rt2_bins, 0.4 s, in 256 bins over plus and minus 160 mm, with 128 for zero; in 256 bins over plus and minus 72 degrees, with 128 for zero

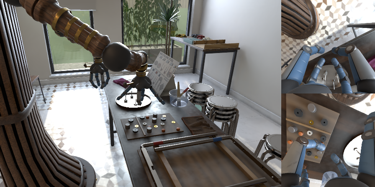R 614 -71 112, 1 1 -100, 43 90 1, 33, tips 0 -26 162, 144 0 160, 0 26 163, -139 0 164. L 397 289 109, 0 0 -100, -26 97 0, 40, tips 0 30 179, 30 0 179, 0 -30 179, -30 0 179. Base. Camera 306 -1192 685, 24 88 -40, 97 -26 1

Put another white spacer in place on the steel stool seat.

0 126 63 101 128 128 144 213 128 128 128 128 128 128 128 128 128 129 128 129 128 128 128 128 128 128 202 128 128 128 128 128 128 128 128 128 128 128 128 128 128 128
